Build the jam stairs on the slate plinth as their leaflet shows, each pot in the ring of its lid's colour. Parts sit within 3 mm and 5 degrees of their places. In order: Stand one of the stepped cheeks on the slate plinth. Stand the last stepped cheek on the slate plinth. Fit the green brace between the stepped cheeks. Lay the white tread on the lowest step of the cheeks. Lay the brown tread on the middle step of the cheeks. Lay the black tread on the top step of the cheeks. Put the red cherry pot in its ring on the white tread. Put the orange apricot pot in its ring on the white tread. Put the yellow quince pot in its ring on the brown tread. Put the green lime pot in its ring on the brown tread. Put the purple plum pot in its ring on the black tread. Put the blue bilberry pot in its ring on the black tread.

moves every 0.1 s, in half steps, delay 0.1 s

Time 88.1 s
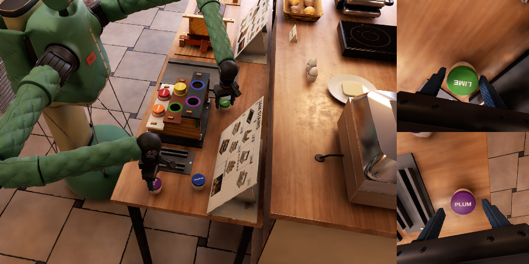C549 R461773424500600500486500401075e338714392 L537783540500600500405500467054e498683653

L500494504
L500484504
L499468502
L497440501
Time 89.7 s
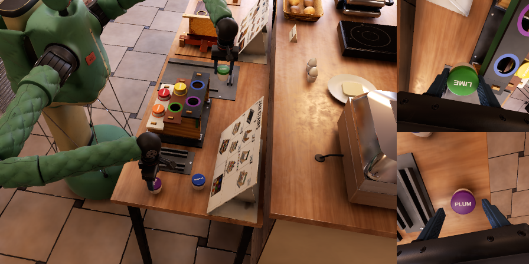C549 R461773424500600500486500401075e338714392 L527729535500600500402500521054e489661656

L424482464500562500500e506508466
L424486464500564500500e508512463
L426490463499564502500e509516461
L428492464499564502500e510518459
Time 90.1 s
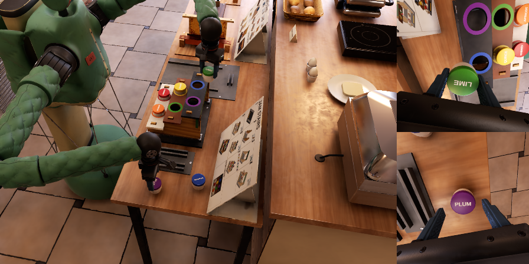C549 R461773424500600500486500401075e338714392 L511725527501600500423500564054e490662651

L425492465500564500500e509518457
L424494464500562500500e509518454
L424500464500562500500e511522451
L425508462500560500500e510524448
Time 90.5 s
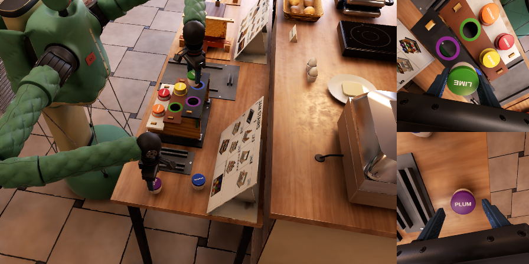C549 R461773424500600500486501401075e338713392 L493725517500600500468500595054e491664644

L426518463500558500500e510528448
L442530472499548502500e512534453
L459538483499540502500e513536463
L476552493500536500500e516546473
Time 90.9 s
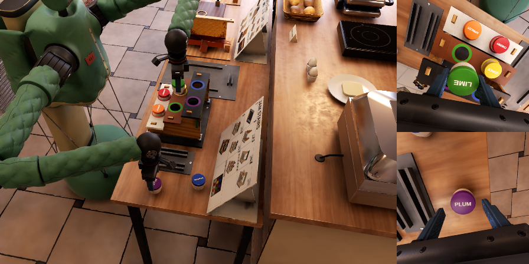C549 R461773424500600501486501401075e339713392 L481730510500600500502500600054e493669636

L489560498500534500500e518550478
L497548501500524500500
L496532502500512500500
L496514502498504499500
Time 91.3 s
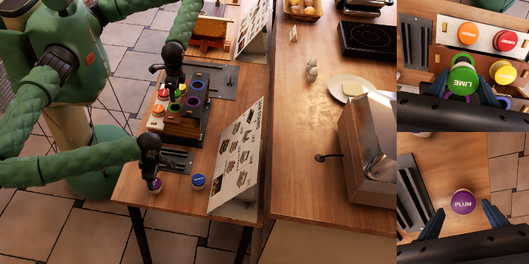C549 R461773424500600500486500401075e339713392 L479742509500600500524500597054e495676634

hold
hold
hold
L501516503
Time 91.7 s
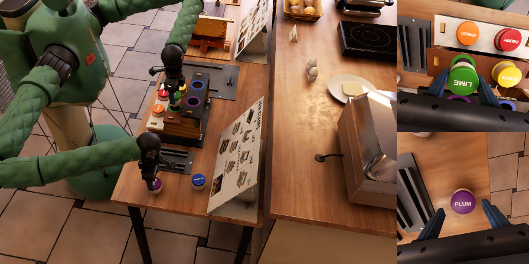C549 R461773424500600500486500401075e338713392 L479744509500600500525500597054e496677635

L500532504500502500500
L500530504
L499520502500500500500e503512488
R496504502 L497516501
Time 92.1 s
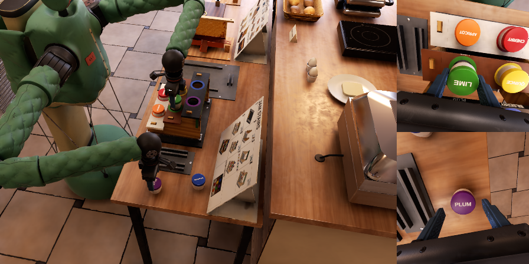C549 R461773424500600500486500401075e339713392 L479751510500600500526500597054e497680634

R497514501 L496516502
R499530502497500501500 L498516503
R499540502 L501512503
R499534502500500500500 L501506503
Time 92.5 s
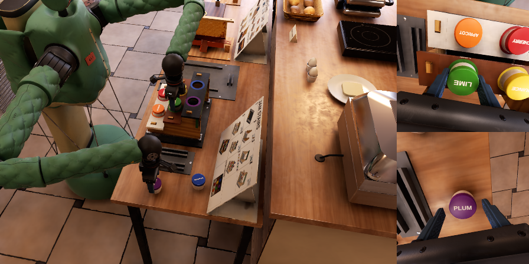C549 R461781424500600499486499401075e339713392 L479755510500600500526500597054e497682634

R497522501
R496508502
hold
hold
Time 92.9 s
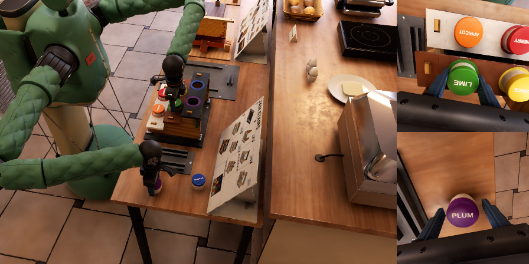C549 R461783424500600500486500401075e339714392 L479755510500600500526500597054e497683634

R499496502500500500473 L499498502500500500513
hold
hold
hold
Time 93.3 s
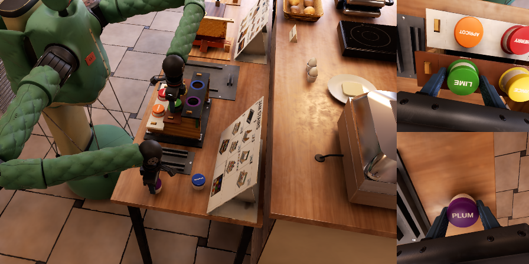C549 R461783424500600500486500401054e339714392 L479755510500600500526500597067e497683634

R499494502 L498496503
R498482503 L498484503
R500466504 L498470503
R501442510 L499454506
R504422516500498500500e518476501 L500446516500500500508e494478506
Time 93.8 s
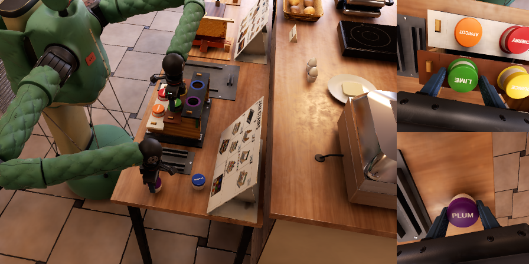C549 R462779425500600500486500401054e339713392 L479751510500600500526500597067e497680635

R510416529 L504452544e497482533
R517418542500496500500 L511464572e499490560
R522420553 L516474591e501500580
R524424561500496500500 L517478601e499502588
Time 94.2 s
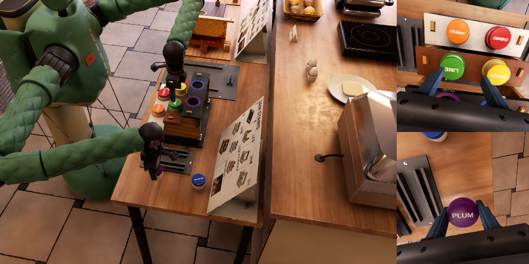C549 R465762432500600500488500401054e345704393 L481742521500600500525500597075e496676649

R529428569500496500500 L516480603e495504590
R530432574500496500500 L513482599e493506586
R533436578500496500500 L515482600e489508589
R533440581500494500500 L517480601e485508591
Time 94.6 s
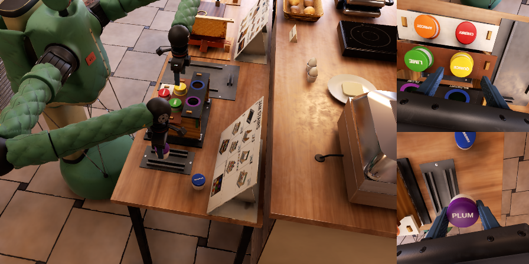C549 R471747447500600500491500400054e357688397 L485739543500600500526500597075e493676672

R534446583 L515482600e482512589
R536448584501496498500 L515482600e477512589
R537450587501494498500 L515482600e475514590
R537454587 L515480600e471516588
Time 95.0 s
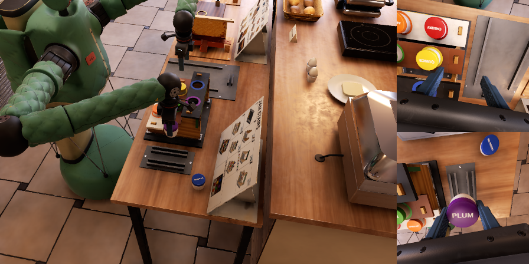C549 R481734468500600500495500400054e372672404 L489735568500600500525500597075e487677694

R537456587500496500500 L515482600e468518585
R537458587500496500500 L515482600e464518583
R539460591500496500500 L514482594e463518578
R537466590500496500500 L511484583e466518566
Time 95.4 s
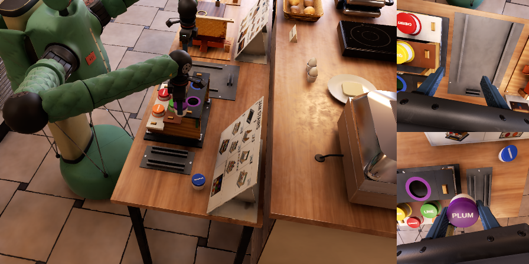C549 R489727484500600499498499400054e387659414 L493731586500600500525500597075e478680714

R536478584501496498500 L510488562
R532492575 L506490536
R523512558 L501496514
R517530542502498501500 L498498503
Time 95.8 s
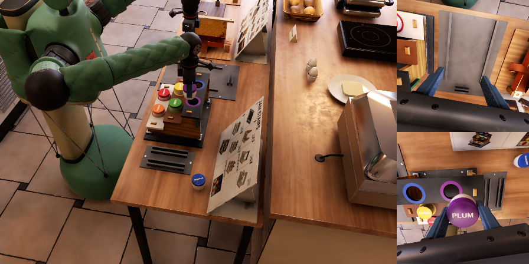C549 R496724502500600500500500400054e399652424 L495730598500600500525500597075e474682722

R507534520
R501526505e527516502
R497512501
L497496501
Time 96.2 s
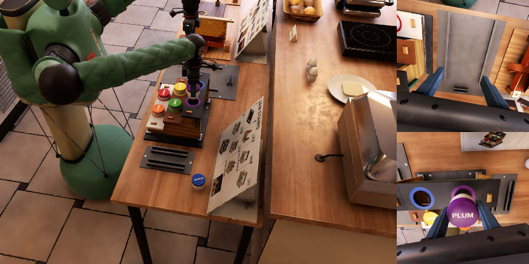C549 R499731506500600500501500400054e403653425 L495730598500600500525500597075e474682722

hold
hold
hold
hold
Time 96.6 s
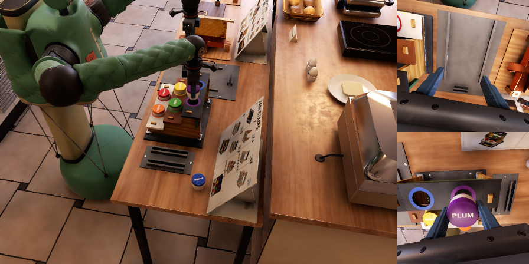C549 R499731506500600500501500400054e403653425 L495730598500600500525500597075e474682722

R497498498 L497498498
hold
hold
hold
R499516502
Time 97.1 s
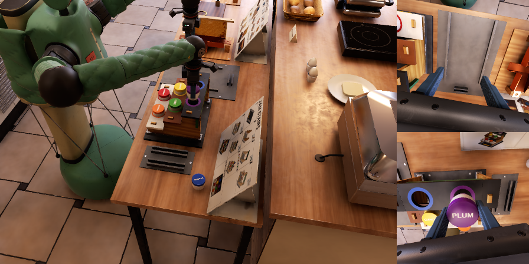C549 R498731506500600500501500400054e403653425 L495730598500600500526500597075e474682722

R500534500498500499500
R498532499
R497518501
R497516501
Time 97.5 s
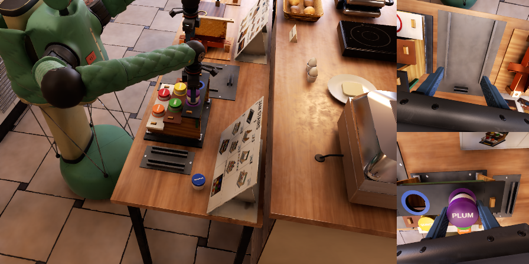C549 R498738506500600500501500400054e405655425 L495730598500600500526500597075e474682722

R497518501
R497516501
R497512501
R499506502
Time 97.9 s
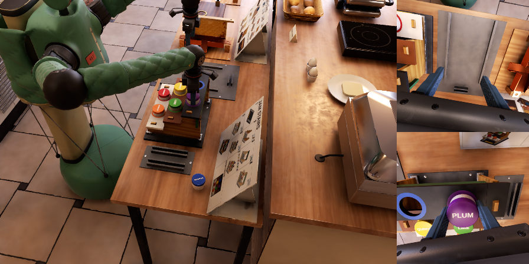C549 R498742506500600500501500400054e406656425 L495730598500600500526500597075e474682722

R499502502500502500513
Re515512502
R497498501500500500500
hold
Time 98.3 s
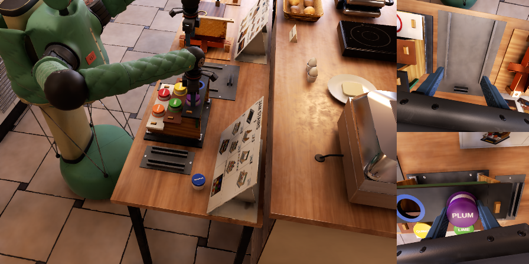C549 R498743506500600500500500400067e406657424 L495730598500600500526500597075e474682722

R497496501
R497486501
R497470501
R498450499
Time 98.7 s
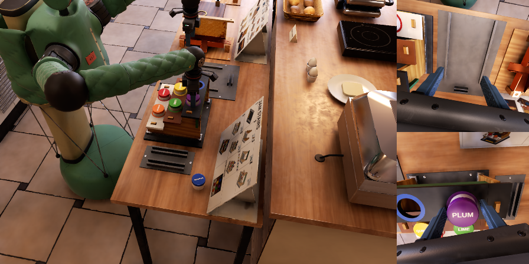C549 R498741506500600500500500400067e405656424 L495730598500600500526500597075e474682722

R499438490500500500508
R501448468
R503468444e483516481
R505488421e480530472
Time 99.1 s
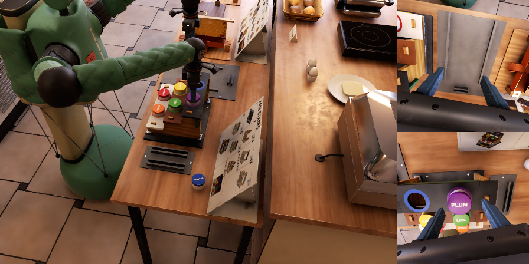C549 R499730501500600500500500400075e400655422 L494730598500600500526500597075e474682722

R505506405e477536468
R505516398e476538467
R506522404e481538470
R507524406e483538474
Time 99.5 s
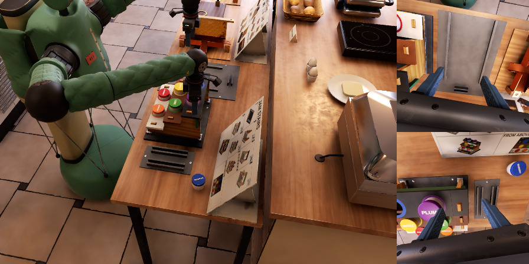C549 R501733477500600500500500400075e392663414 L495730598500600500525500597075e474682722

R505528405e484536476
R505532405e487538478
R506534408e491536480
R505540410e494536483
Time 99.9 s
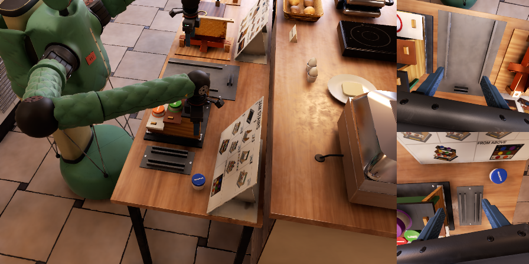C549 R502740459500600500501500400075e385671408 L495730598500600500525500597075e474682722

R505544414
R504548423
R504552430
R504560442
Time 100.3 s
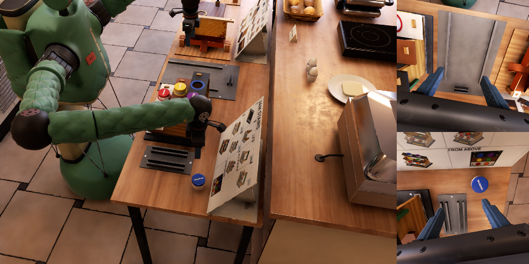C549 R504751440500600500500500400075e382678404 L495730598500600500526500597075e474682722

R502568450
R502570462e517534494
R500566477e522516502
R498548492e526490511
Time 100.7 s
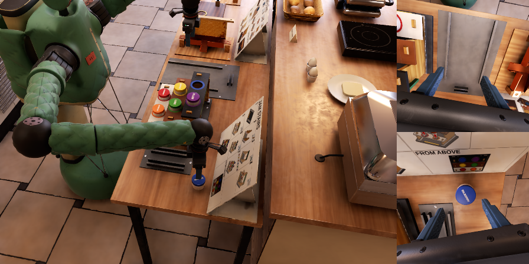C549 R504769429500600500500500400075e383684403 L495730598500600500526500597075e474682722

R498528499e526490511
R498510503e519498507
hold
hold
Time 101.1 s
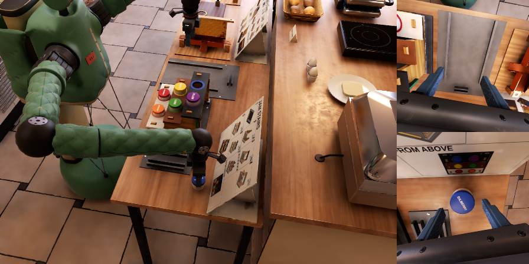C549 R504773429500600500500500400075e384682403 L495730598500600500526500597075e474682722

hold
hold
R499496502
hold
R500496504
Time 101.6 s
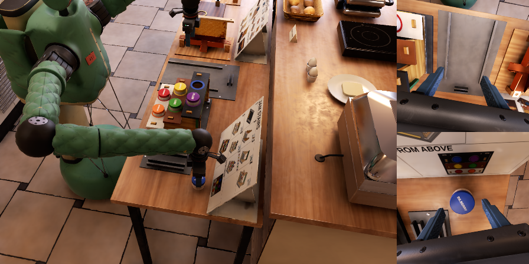C549 R505773429500600500500500400075e385682403 L495730598500600500526500597075e474682722

hold
hold
hold
R497504501
R497514501
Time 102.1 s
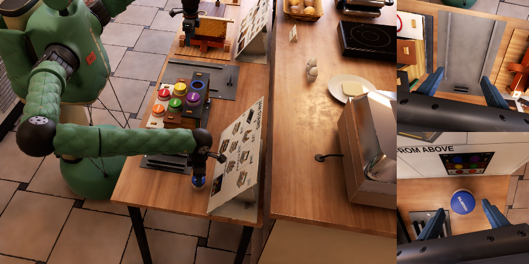C549 R505773429500600500500500400075e385682403 L495730598500600500526500597075e474682722

R499530502501498498500
R500540504e530504508
R498534503e530490513
R499518502e530490513
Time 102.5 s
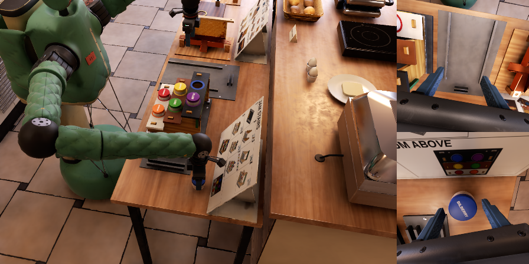C549 R505781429500600500501500400075e387682404 L495730598500600500526500597075e474682722

R497506501e523496509
hold
hold
R499496502500500500473
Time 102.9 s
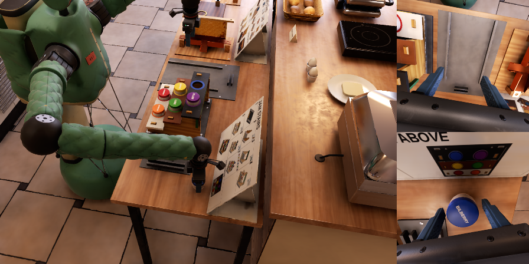C549 R505783429500600500501500400075e388681405 L495730598500600500526500597075e474682722

hold
hold
hold
R498492503
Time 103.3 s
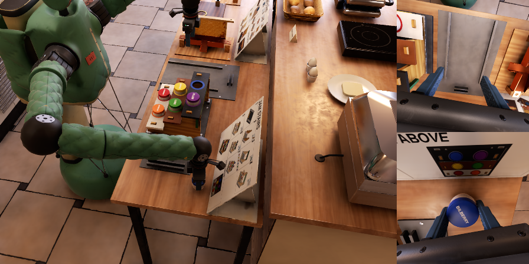C549 R505783429500600500501500400054e388681405 L495730598500600500526500597075e474682722

R498482503
R498466503500498500500
R497442505500492500500
R497420510498488499500
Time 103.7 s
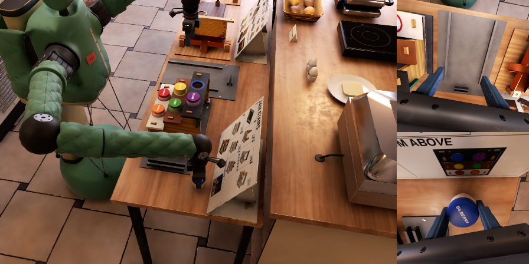C549 R505777429500600501504501400054e386680405 L495730598500600500526500597075e474682722

R499408518498484499500
R499410525499482502500
R498410534499480502500
R498410543500478500500
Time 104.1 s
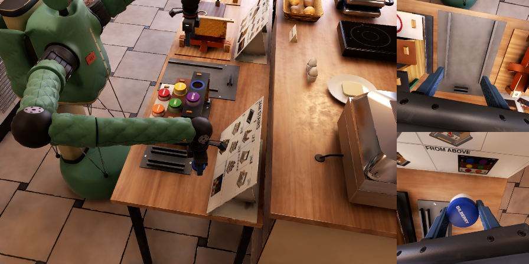C549 R505758434500600500517500402054e383673406 L495730598500600500525500597075e474682722

R497418552500478500500e515478514
R497428556500478500500
R498430566500474500500
R498434573500474500500
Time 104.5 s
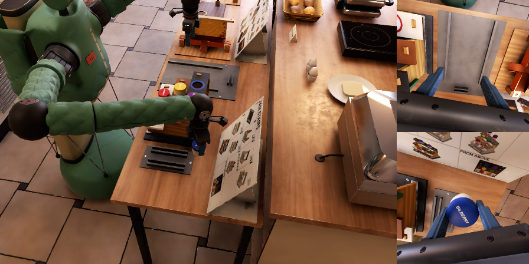C549 R504741446501600500535500406054e384667409 L495730598500600500526500597075e474682722

R498442578500474500500
R496446584500472500500
R496450589500472500500
R496454596502470501500
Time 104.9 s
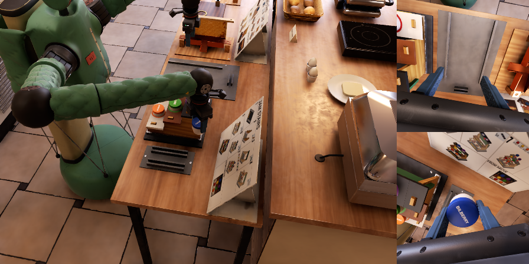C549 R504730464501600500554499416054e388659414 L495730598500600500526500597075e474682722

R496460600500470500500e548476533
R498466601500470500500e549480534
R496470605500470500500
R497472603500472500500
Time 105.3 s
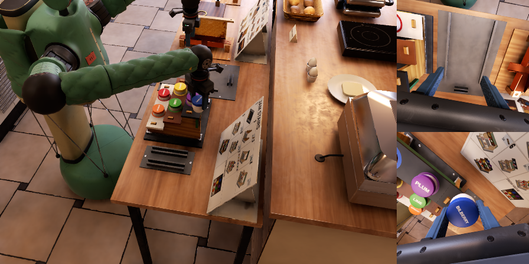C549 R504722490500600500574499433054e395653421 L495730598500600500526500597075e474682722

R498474606500472500500
R496480605500474500500
R495484606503476499500e559484545
R496488605503478499500e561490546
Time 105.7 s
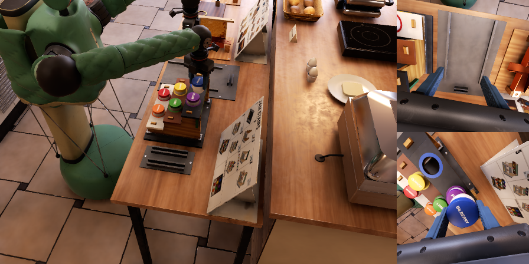C549 R504719510500600500584500446054e405646431 L495730598500600500526500597075e474682722

R497498598500480500500e563490551
R497512591500482500500
R496534572500488500500
R495552551500492500500
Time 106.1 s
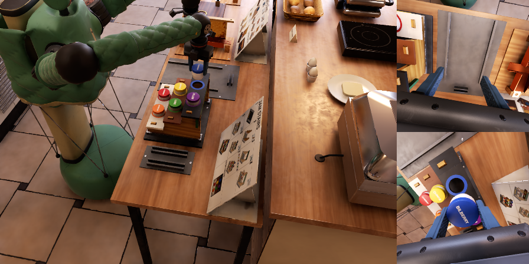C549 R503723530500600499591500458054e416644441 L495730598500600500526500597075e474682722

R498546527
R498532508503500499500
R496514500
hold
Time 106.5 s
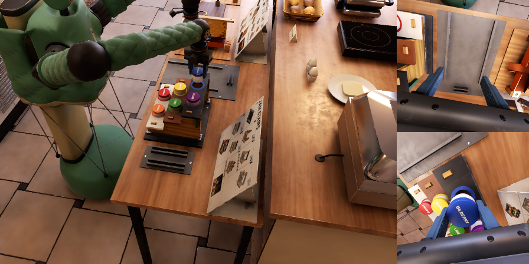C549 R503731533500600500591500459054e419645442 L495730598500600500526500597075e474682722

hold
R498496499
hold
hold
R497498498
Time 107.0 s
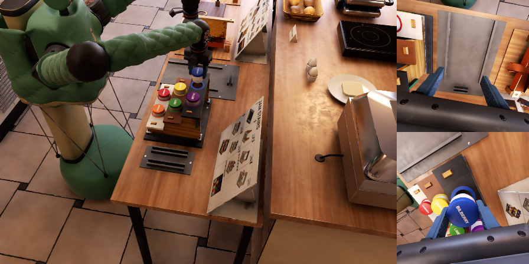C549 R503731533500600500591500459054e419645442 L495730598500600500525500597075e474682722

R496498495
hold
hold
hold
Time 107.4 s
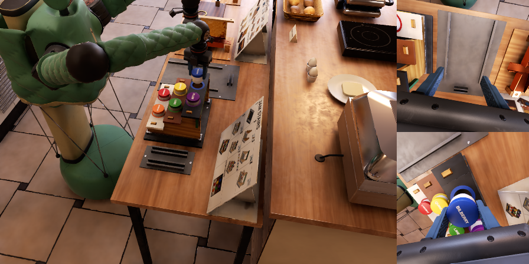C549 R503731533500600500591500459054e419646442 L495730598500600500526500597075e474682722

R499516502
R499534502497500501500
R498532499
R498520499
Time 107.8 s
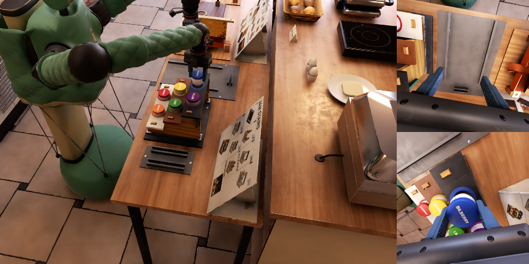C549 R503736533500600499591500459054e421647443 L495730598500600500526500597075e474682722

R497516498
R497516498
R497516498
R497512501e519520500
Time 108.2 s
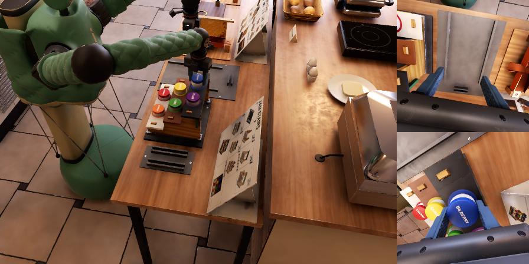C549 R503741533500600499591500459054e423648443 L495730598500600500526500597075e474682722

R497506501e517518499
R498504499500500500513e513512501
hold
hold
